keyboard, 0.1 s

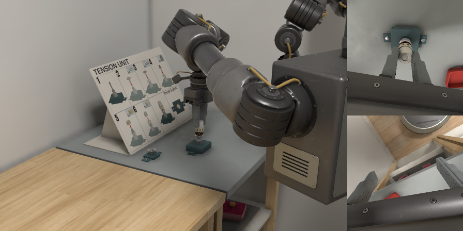R 346 447 1336, 14 99 -2, -73 9 -67, 110. L 87 541 1489, 0 100 0, 64 0 77, 25. Camera 637, 0 33 94, 100 -1 0

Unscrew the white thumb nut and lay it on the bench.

L> q11 x25
